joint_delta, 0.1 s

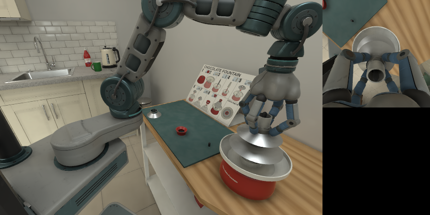R joints 22 53 25 82 -1 73 47, 333 -472 222, 0 0 -100, -50 -86 0, 47, tips 0 -34 157, 33 0 157, 0 33 157, -33 0 157. Torso joints 578. Base. Camera -130 -404 468, 78 45 -44, 49 -87 -3

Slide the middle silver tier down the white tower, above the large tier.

R495506507514501478498485t500513495i478498491m500480491r523498491 B500500500
